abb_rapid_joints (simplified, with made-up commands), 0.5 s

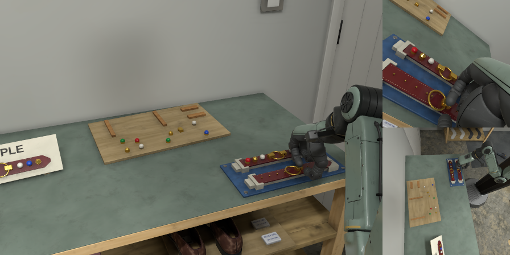R joints 50 -6 138 15 -97 -19, 378 -244 875, 0 0 -100, 91 -42 0, 7, tips 22 37 129, 24 74 129, 8 52 89, -13 48 79. Torso joints 599. Base. Camera -10 431 1393, 68 -56 -48, -64 -77 -1
MoveAbsJ [49.8,-6.0,137.9,15.0,-97.2,-18.5], v10, fine, tool0;
g_MoveTo 6.8;
Set_thumb [22.2,37.5,128.8];
Set_index [23.9,74.4,129.1];
Set_middle [8.4,52.3,89.1];
Set_ring [-13.3,48.3,79.3];
Set_torso [598.6];
Set_base [0.0,0.0,0.0];

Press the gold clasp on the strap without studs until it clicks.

MoveAbsJ [49.8,-6.9,136.6,14.9,-95.3,-19.0], v20, fine, tool0;
g_MoveTo 7.6;
Set_thumb [22.3,36.8,128.4];
Set_index [23.1,76.0,131.8];
Set_middle [8.3,52.4,88.7];
Set_ring [-13.3,48.4,78.7];
Set_base [0.1,0.0,0.0];
